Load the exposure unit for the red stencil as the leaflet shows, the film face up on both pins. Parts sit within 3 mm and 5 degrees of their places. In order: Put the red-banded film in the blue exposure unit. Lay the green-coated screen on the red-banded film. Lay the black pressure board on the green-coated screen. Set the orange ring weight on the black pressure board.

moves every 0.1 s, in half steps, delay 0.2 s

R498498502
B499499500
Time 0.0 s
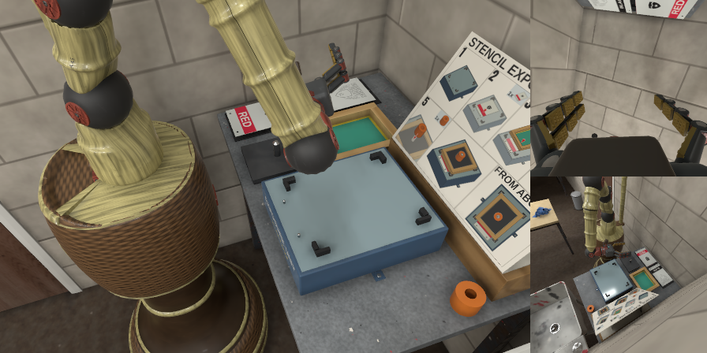C547 R512612433500507600404527498132e463517387

R496496502 B496495501
B493489501
B489483502
B486479502
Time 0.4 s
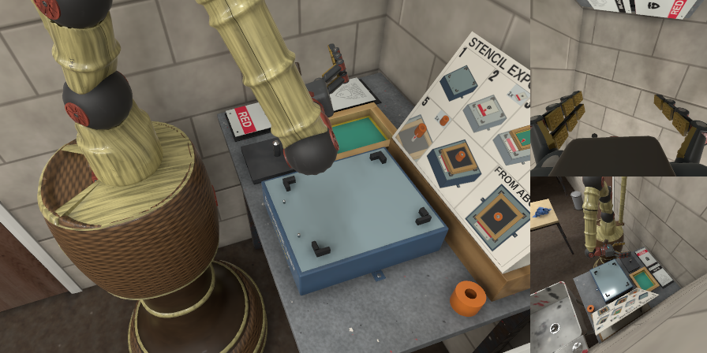C547 R512612432499507600404527497132e463517386

B482474503
B479469504
B477465504
B474462504
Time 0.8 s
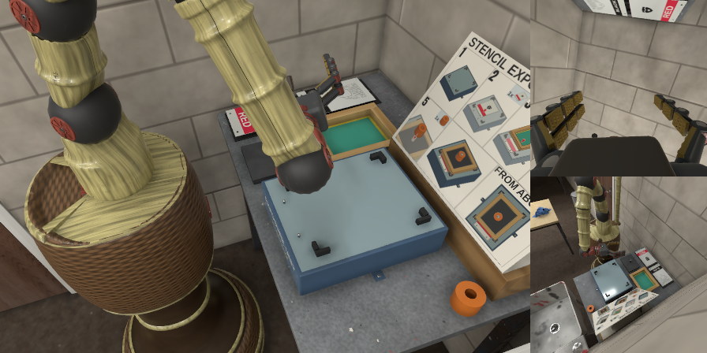C547 R508612422499507600404527497132e460517377

B472459505
B471456505
B469454505
B468453505
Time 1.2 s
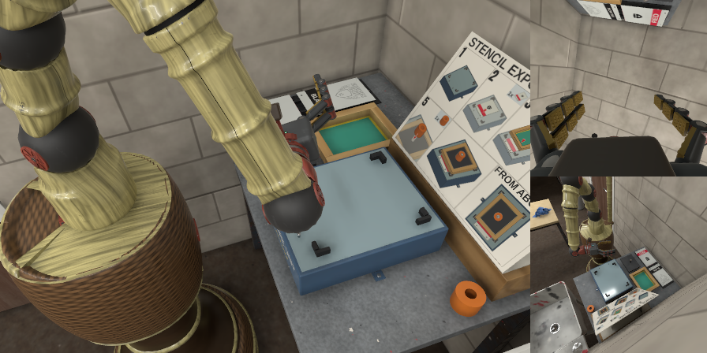C547 R501612403497507600404527495132e454517359

B468453505
B469453505
B469454505
B470455505
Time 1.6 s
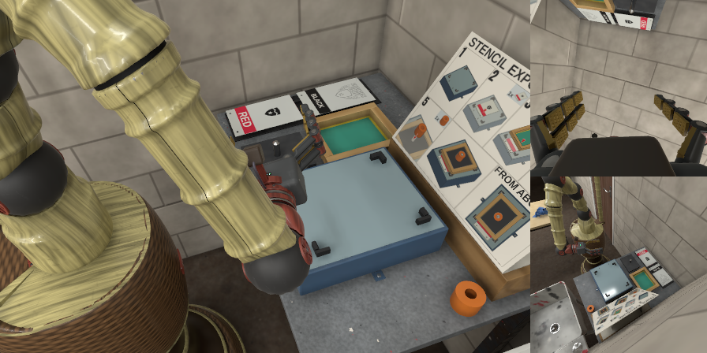C547 R494612381496507600404527494132e448517337

B471457505
B473460505
B476464504
B478467504
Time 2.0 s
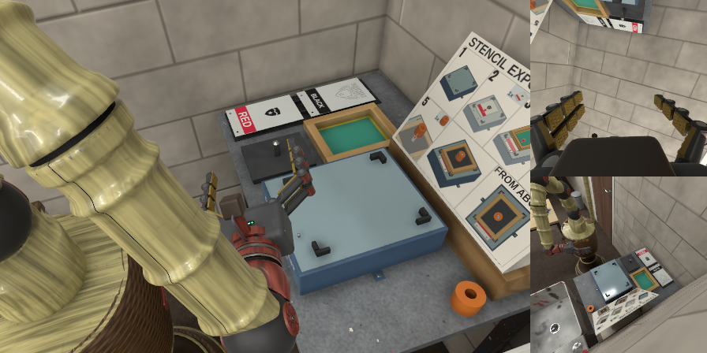C547 R488612361494507600404527493132e443517315

B481471504
B484476503
B487482502
B491487501
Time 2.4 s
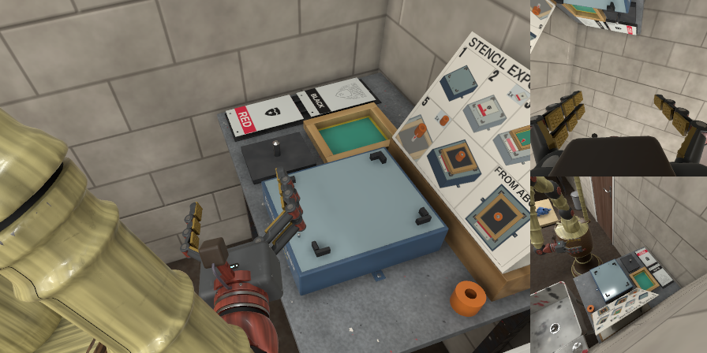C547 R484612347493507600404527491132e439517299

B495492501
hold
hold
hold
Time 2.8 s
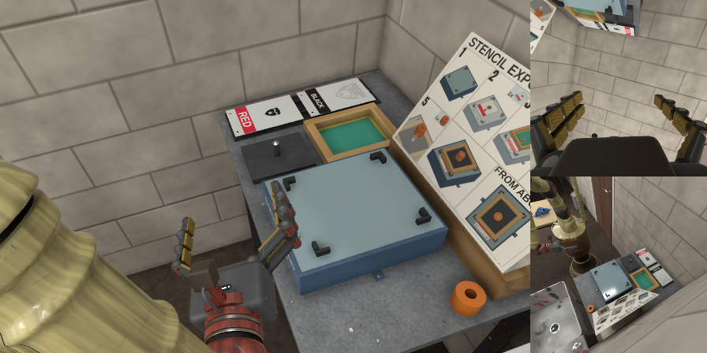C547 R482612341493507600404527491132e437517293

hold
hold
hold
hold
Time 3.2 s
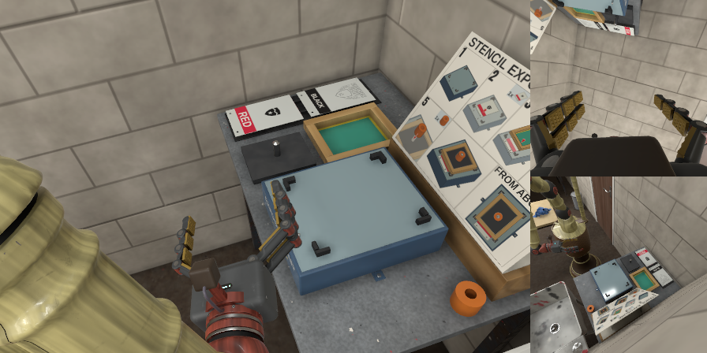C547 R482612341493507600404527491132e437517292

R498498502
hold
hold
R494500508494496498460
R491504516488490495460
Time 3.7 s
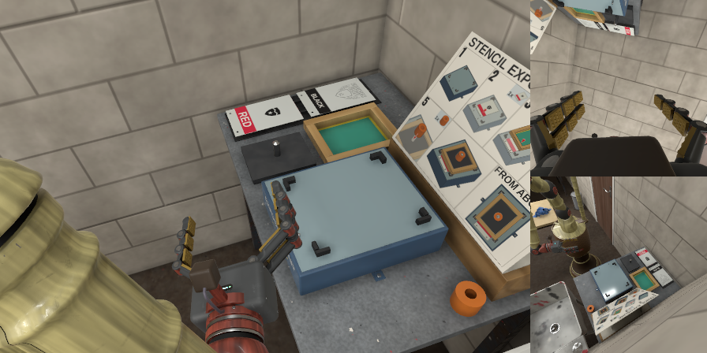C547 R482612341493507600404527491132e437517292

R488508527482482493460
R486514535477476489500
R484518545467468486460
R479522551461462482460
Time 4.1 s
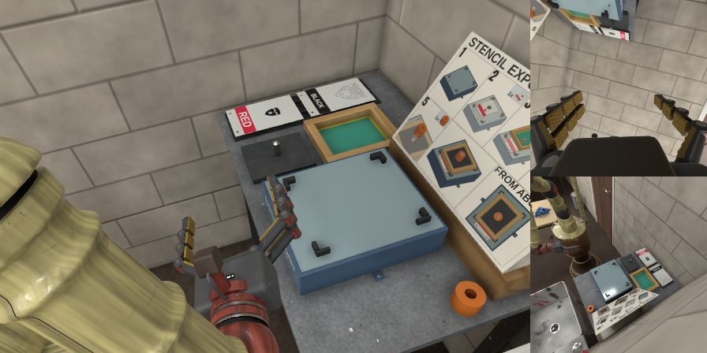C547 R481613343488512598405529485132e436516295

R477522557459458478460
R477526561459456476460
R479526563459456474460
R479526563461456472460
